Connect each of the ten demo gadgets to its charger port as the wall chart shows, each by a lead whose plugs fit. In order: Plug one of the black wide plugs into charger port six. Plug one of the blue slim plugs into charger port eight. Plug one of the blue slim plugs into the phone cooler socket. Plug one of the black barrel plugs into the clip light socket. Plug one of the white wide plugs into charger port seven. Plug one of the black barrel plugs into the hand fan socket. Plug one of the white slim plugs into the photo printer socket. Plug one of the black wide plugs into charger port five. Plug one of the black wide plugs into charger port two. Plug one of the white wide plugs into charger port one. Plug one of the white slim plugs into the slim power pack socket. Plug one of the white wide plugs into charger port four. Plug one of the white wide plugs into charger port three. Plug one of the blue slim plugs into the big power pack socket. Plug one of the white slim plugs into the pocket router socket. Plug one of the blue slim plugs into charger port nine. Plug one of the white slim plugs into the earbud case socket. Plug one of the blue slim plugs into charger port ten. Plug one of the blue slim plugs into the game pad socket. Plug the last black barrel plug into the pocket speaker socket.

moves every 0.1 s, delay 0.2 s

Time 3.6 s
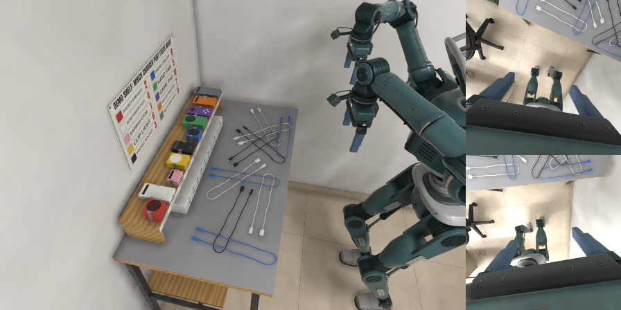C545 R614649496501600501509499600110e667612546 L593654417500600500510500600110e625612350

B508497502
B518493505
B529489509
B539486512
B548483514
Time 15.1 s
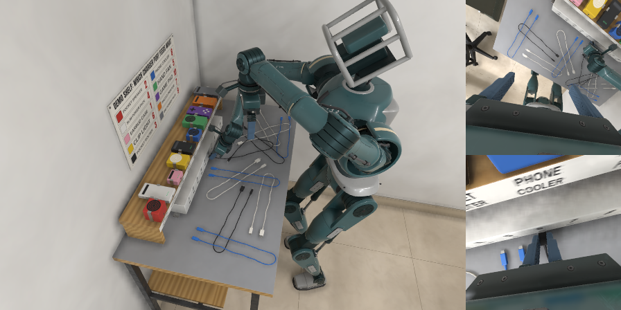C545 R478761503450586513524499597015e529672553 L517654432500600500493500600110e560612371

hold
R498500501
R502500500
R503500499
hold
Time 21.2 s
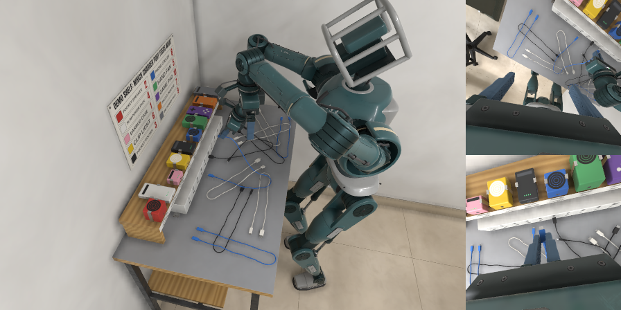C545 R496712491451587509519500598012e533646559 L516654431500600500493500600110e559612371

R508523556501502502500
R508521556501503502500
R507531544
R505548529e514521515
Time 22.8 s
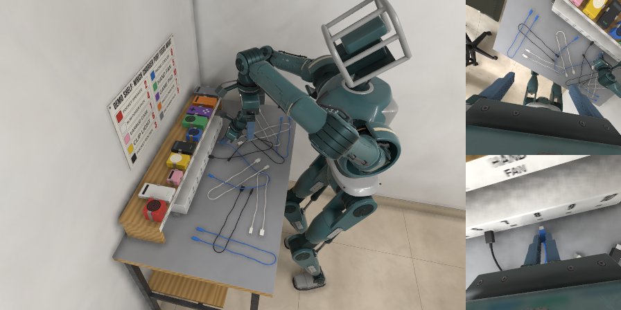C545 R490762528449585512523500597012e545670576 L516654432500600500493500600110e560612371

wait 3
R497498502
R494497503501499501500
R493498503
R494500502
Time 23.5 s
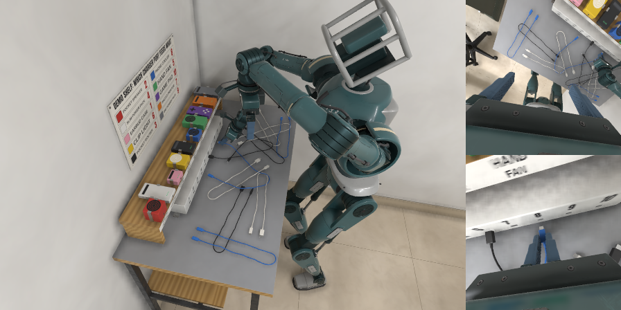C545 R490761528449585512523500597012e545670576 L516654432500600500493500600110e560612371

R495500501
R496500501
R496500501
R494500501
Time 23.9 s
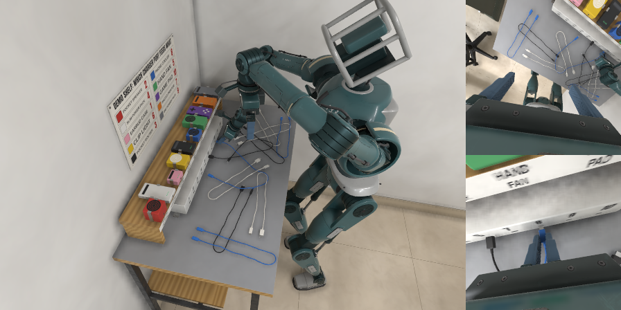C545 R487761529448585512522500597012e544670576 L516654432500600500493500600110e560612371

R492500502
R490500503
R489500503
R488500503
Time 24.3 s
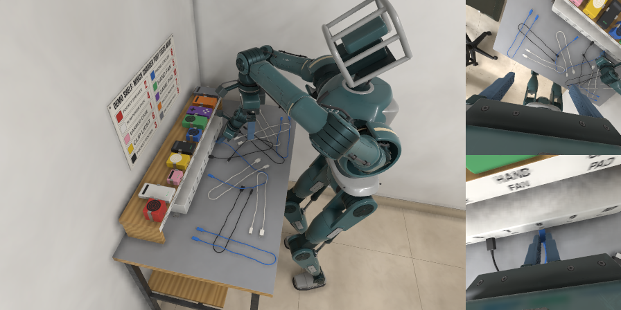C545 R486761529449585512522500597012e544669575 L517654431500600500493500600110e560612371

hold
hold
hold
hold
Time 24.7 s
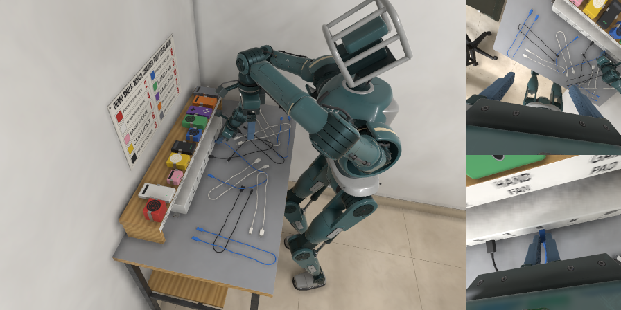C545 R485761529450586512522500597012e544669575 L517654431500600500493500600110e560612371

R497499501
R501499500
R502499499e499498499
hold
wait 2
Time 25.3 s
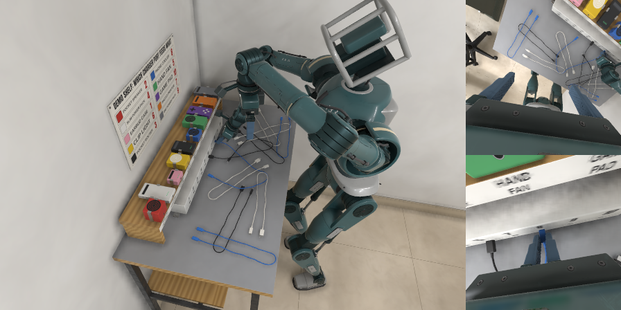C545 R485761529448585512522500597012e543669575 L516654432500600500493500600110e559611371

R500500500
hold
hold
hold
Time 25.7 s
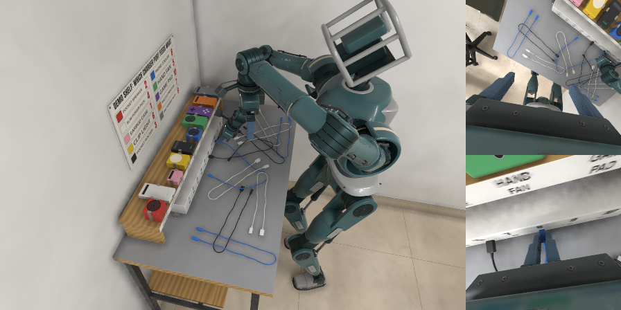C545 R485761529448585512522500597012e544669575 L516654432500600500493500600110e559612371

R501500500500500500513
hold
hold
hold
hold
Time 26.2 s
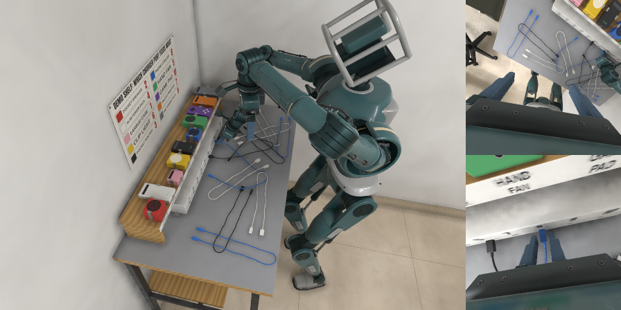C545 R486761529448585512522500597025e544669575 L516654432500600500493500600110e559612371

hold
R507486497
R513471491500501500500
R509465477500502500500
R500468463499504499500
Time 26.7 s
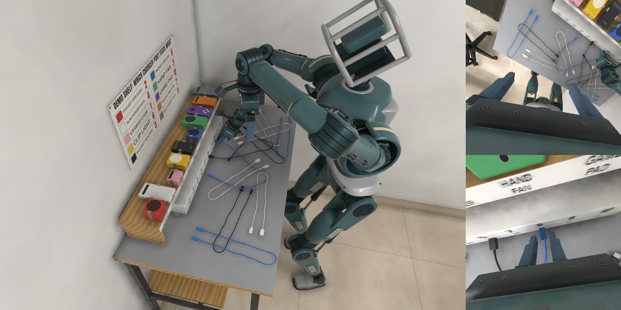C545 R488755528448585512523500597025e545666577 L516654432500600500493500600110e559612371

R491476450499508499500
R488485442499512499505e460497447
R487493438499515498500e461503438
R486497438499516498500e467509433
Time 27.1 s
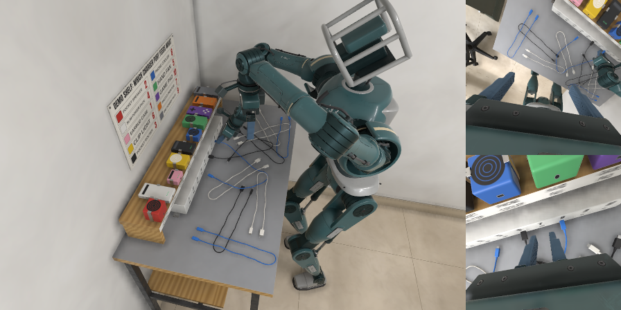C545 R486745509451585517533500594029e534664563 L516654432500600500493500600110e559611371

R487505439499514498500
R488512443499511499500
R491521456500507500500
R494527472500503500500
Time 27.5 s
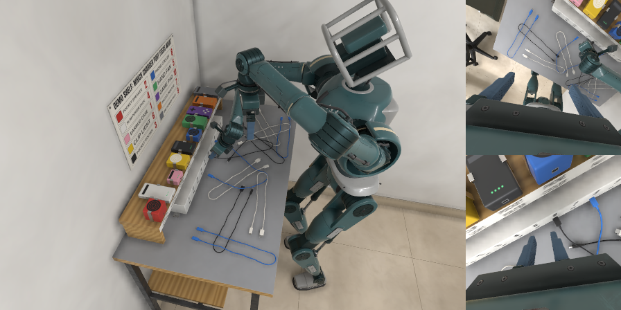C545 R481746483458587526552500585030e523669536 L516654432500600500493500600110e559612371

R497530487
R499528497
R500518501
R500507501
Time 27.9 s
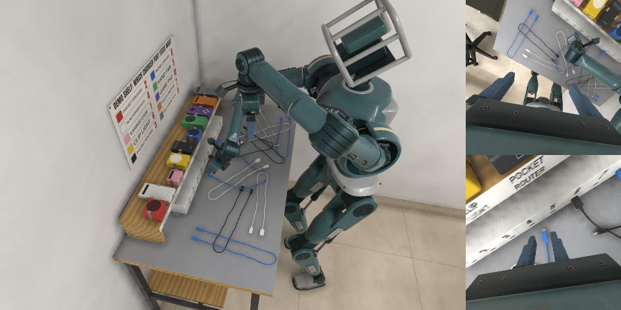C545 R479758475459587527555499584030e522677525 L516654432500600500493500600110e559612371

hold
hold
hold
hold
hold
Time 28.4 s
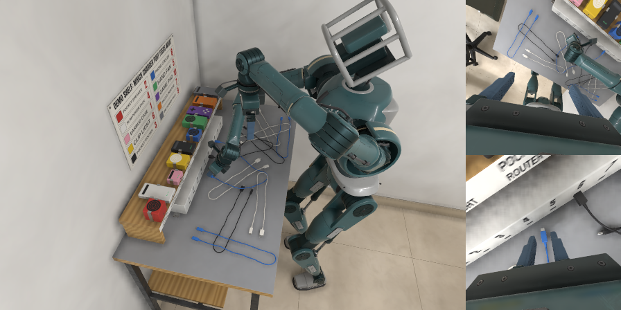C545 R479760476458587527554500584030e523678525 L516654432500600500493500600110e559612371

R499505500
R498510501500500501500
R499512501
R500509500
R500507499
R500505500
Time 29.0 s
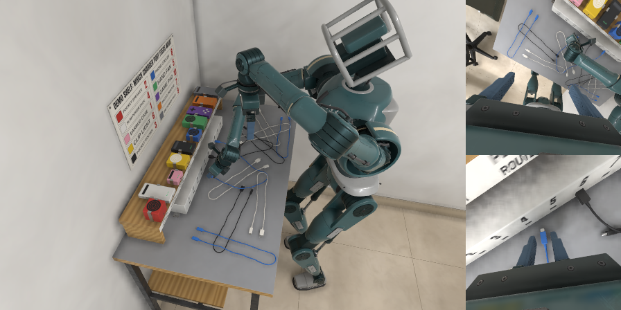C545 R479763476458586527554500584030e523681524 L516654432500600500493500600110e559612371

R500504500
R500503500
hold
hold
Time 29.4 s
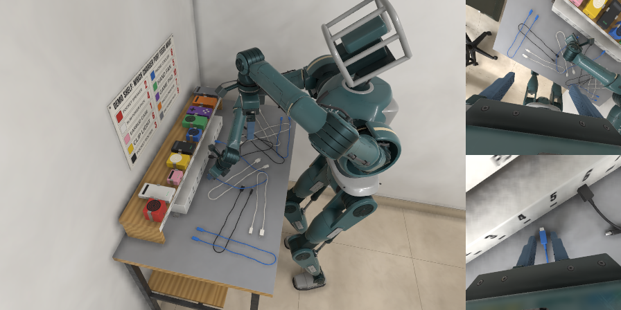C545 R479765476457586527554500584030e523681523 L517654432500600500493500600110e559611371

R500504500500500499470
hold
hold
R500504502500500500500
R500504502
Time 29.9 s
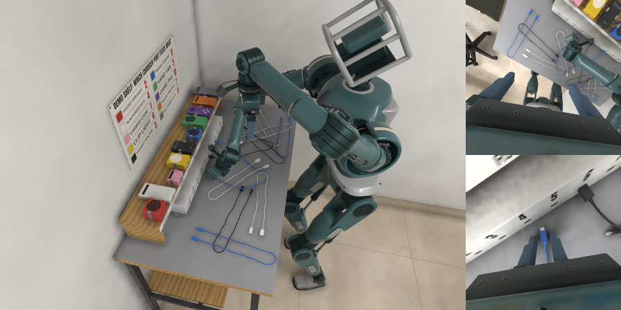C545 R479765475458586527554500584018e523682523 L517654432500600500493500600110e559612371

hold
hold
hold
R500486502
R500469504500499500500
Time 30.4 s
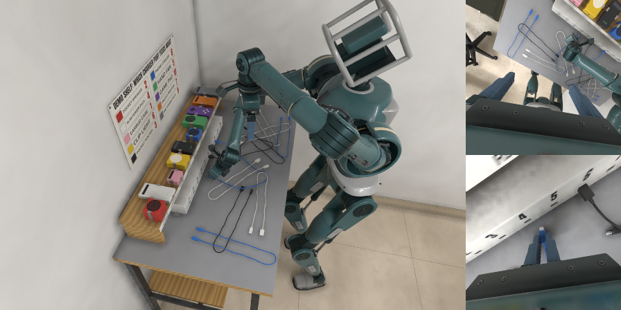C545 R479765475457586527554500584012e523681523 L517654432500600500493500600110e559612371

R502456515500495500500
R508455528500490500500
R510455538500487500500
R511456543501486500500
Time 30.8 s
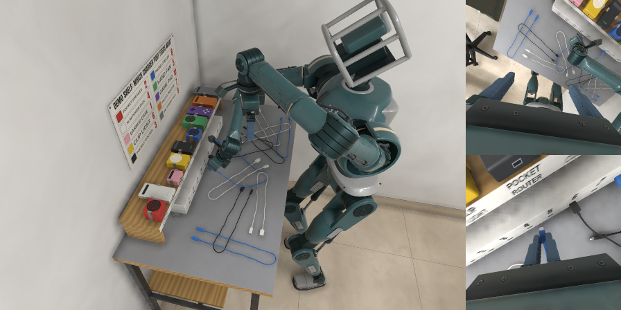C545 R480750482455586524548501588012e523671535 L516654431500600500493500600110e559612371

R512458544501485500500
R510464542501486500500
R497482534501490500500
R484500523501495500500
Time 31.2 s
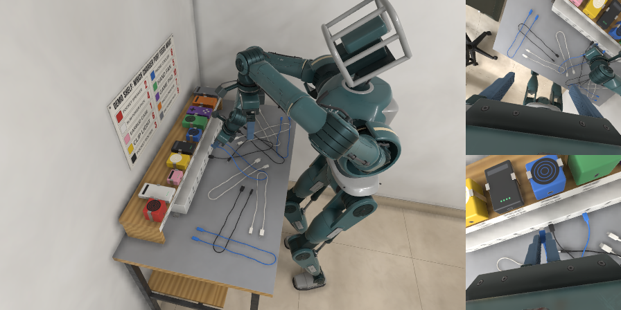C545 R485732500451586514528500596012e531658559 L517654432500600500493500600110e559612371

R476510514500498500500
R477510508500499500500
R486505504
hold
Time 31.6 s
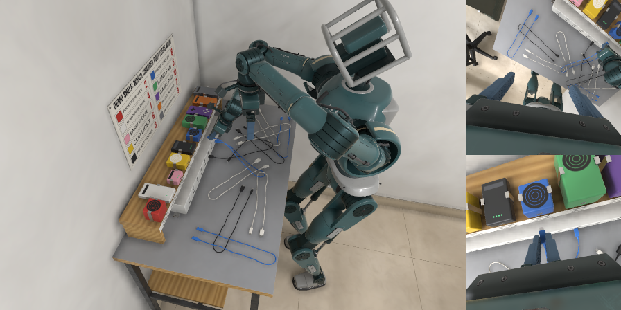C545 R477734507450586512523500597012e534658563 L516654432500600500493500600110e559612371

R500500500
hold
hold
hold
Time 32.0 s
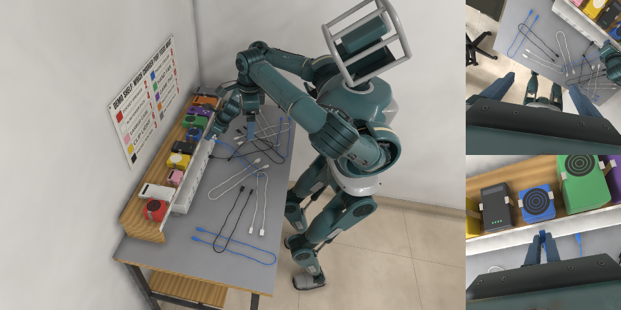C545 R476734507450586512523500597012e534659563 L516654432500600500493500600110e560612371

hold
R497498502
R495497503
R494497503
R494499502
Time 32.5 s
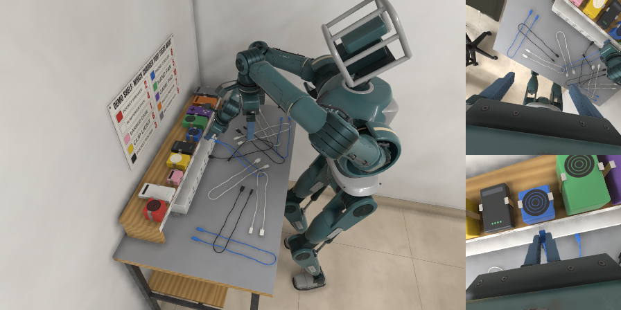C545 R475734507450586512523500597012e534658563 L516654432500600500493500600110e559612371

R495500501
R496500500
R496500501
R495500502
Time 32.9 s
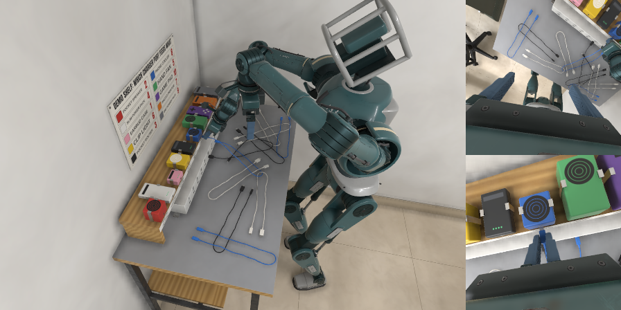C545 R473733508450586512523500597012e534658563 L516654432500600500493500600110e559612371

R493500502
R491500503
R490501503500501501500
R489501503
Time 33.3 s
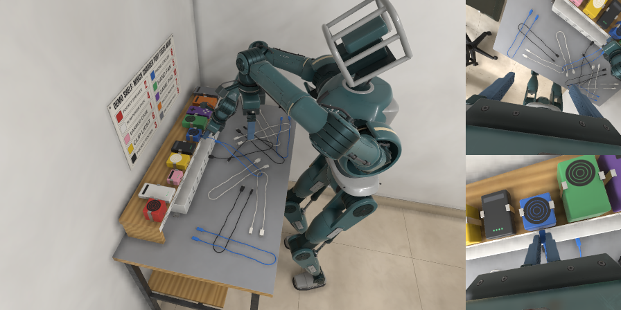C545 R472733508451586512523500597012e533658563 L517654432500600500493500600110e560612371

hold
hold
hold
R498500501
R502500500
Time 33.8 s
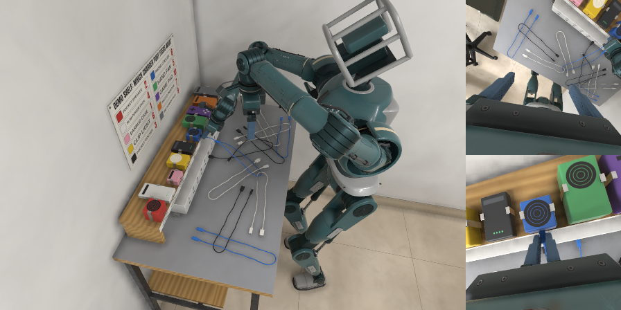C545 R471733508451587512524500597012e533659562 L517654432500600500493500600110e560612371

R503500500
hold
hold
R501499500500500500500
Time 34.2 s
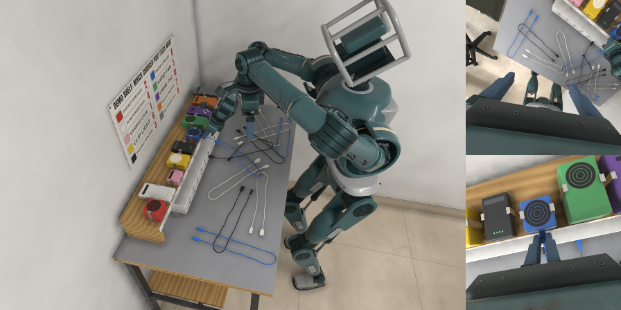C545 R471734508450586512524500597012e533659563 L516654432500600500493500600110e559612371

hold
hold
hold
R500500500
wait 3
R500500500500500500513
hold
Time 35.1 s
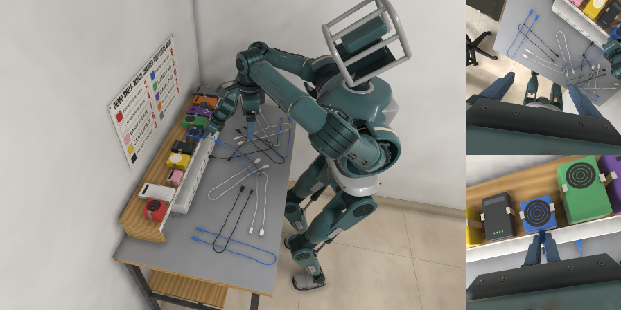C545 R471734508450586512524500597012e533659563 L516654432500600500493500600110e559612371

hold
hold
hold
hold
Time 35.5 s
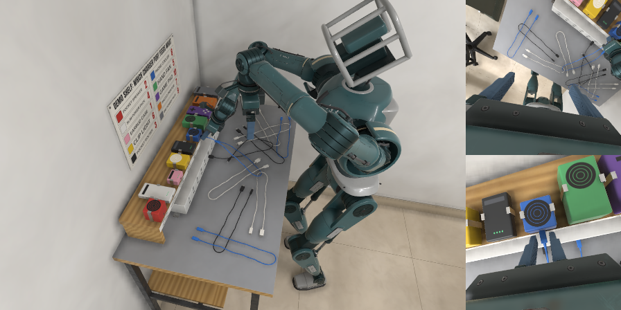C545 R471734508450586512523500597025e533659563 L516654432500600500493500600110e559612371

R510486498500499500500
R521474497500496500500
R531479500500485500500
R537494506500474499500
R540504510501467499500
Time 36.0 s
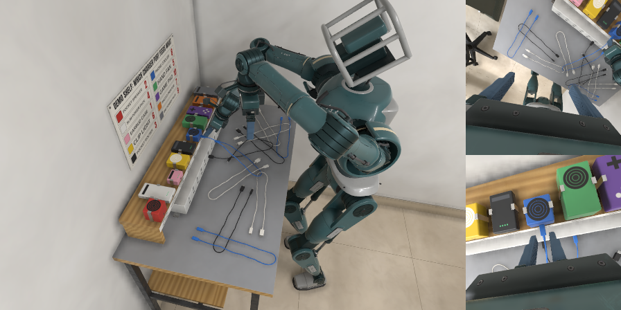C545 R478726508449586507514500599025e538655568 L517654431500600500493500600110e559612371

R540508510501465500476
R537515506501467500500
R534523503500472499500
R528531498500479499500
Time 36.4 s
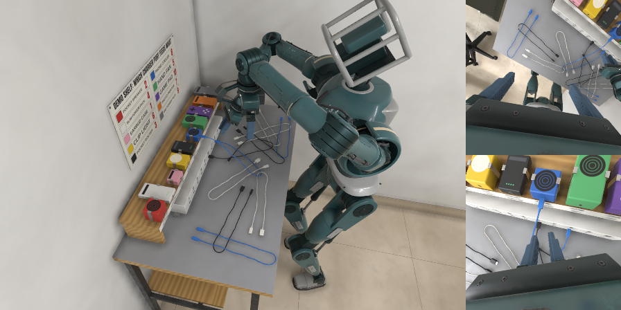C545 R495729511451586483466500594011e554657584 L517654432500600500493500600110e559612371

R521535494501486499500
R516538491501490499500
R512538490501492499500
R502534488500495499500
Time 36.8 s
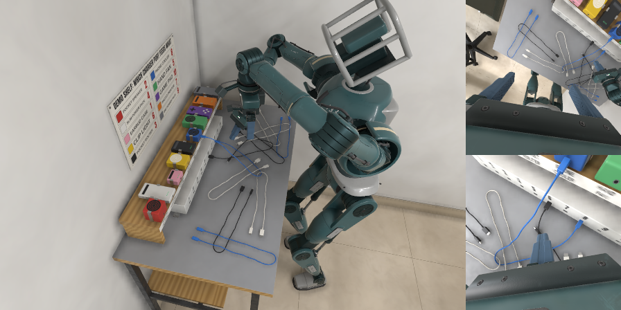C545 R505744509458586472445500583000e557663586 L516654432500600500493500600110e559612371

R493529486
R487525486500499500500
R487521487501500500535
R491512492500500500500
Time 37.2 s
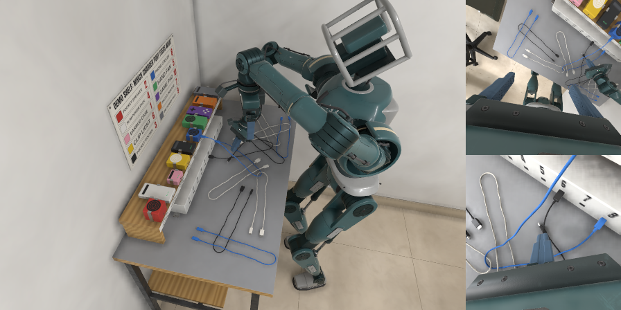C545 R503757504460587471441500581000e549669580 L516654432500600500493500600110e560612371

R497504497
hold
hold
hold
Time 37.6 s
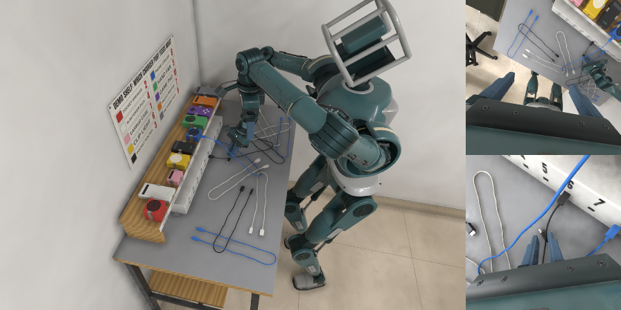C545 R501760502460587470441500581027e546671577 L517654432500600500493500600110e559612371

hold
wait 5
R494500493500492500494
R489500486500484500500
R488500483500481500500
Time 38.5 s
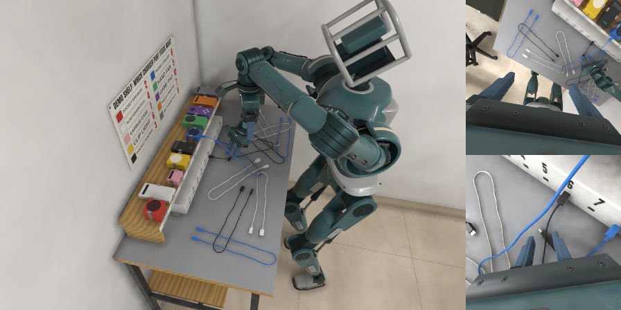C545 R501760501460587470440500580035e545671576 L516654432500600500493500600110e559612371

R490501484500483500500
R494505490500490500500
R498509497
R500512501
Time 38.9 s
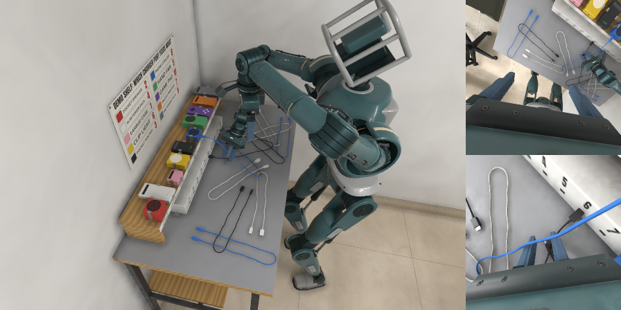C545 R496760495469587461422500563029e538666569 L516654432500600500493500600110e559612371

R501512502
R505508507
R510503514
R513501519
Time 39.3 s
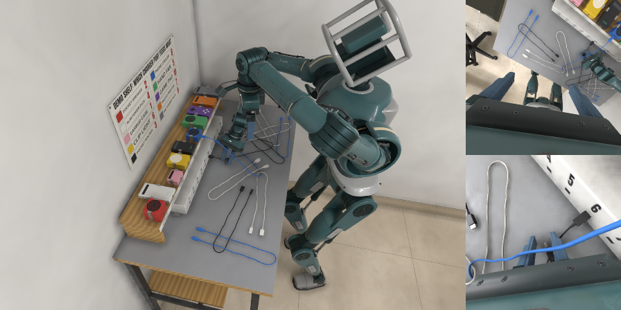C545 R496765495469587461421500562029e539669569 L516654432500600500493500600110e560612371

R512501518
R506502510
R501503502
hold
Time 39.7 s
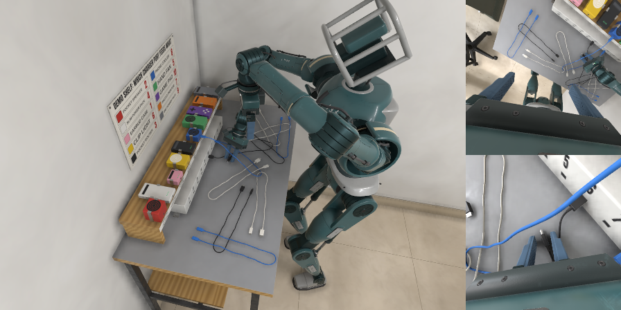C545 R501765502469586461422500562029e543669575 L517654432500600500493500600110e559612371

hold
R499503500501500500471
hold
hold
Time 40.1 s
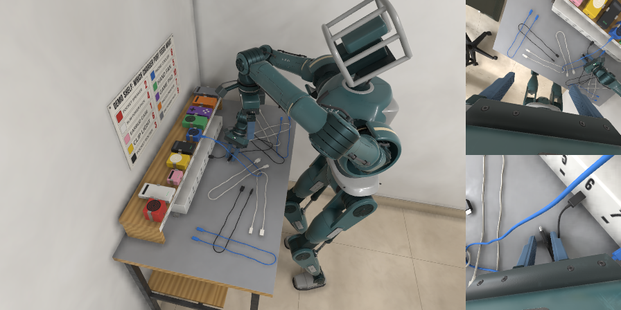C545 R501765502469587461422500562029e543669575 L517654432500600500493500600110e559612371

hold
hold
R498503501
hold
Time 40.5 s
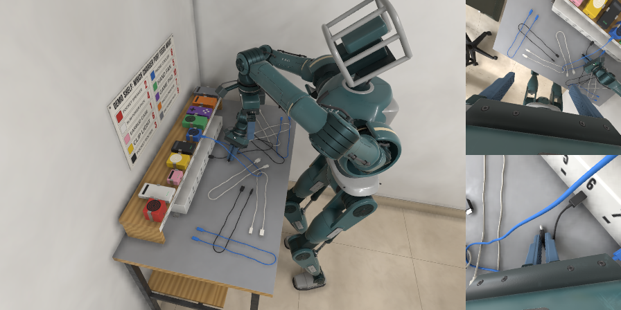C545 R501765502469587461421500562009e543669575 L517654432500600500493500600110e559612371

hold
R511500500500503501500
R524496499500507501500
R531489495500511500500
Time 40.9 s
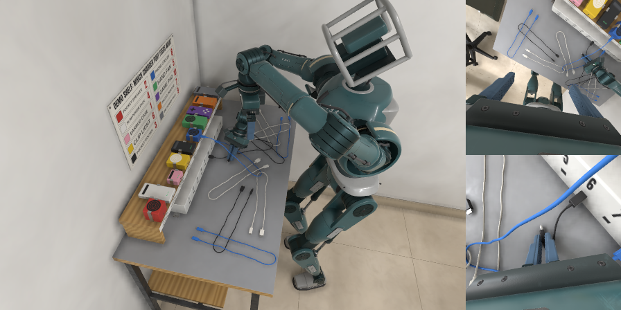C545 R502765502468587461422500563009e545670576 L516654431500600500493500600110e559612371

R529483492500513500500
R525478487500515500500
R521476483500517500500
R511477475500520500500
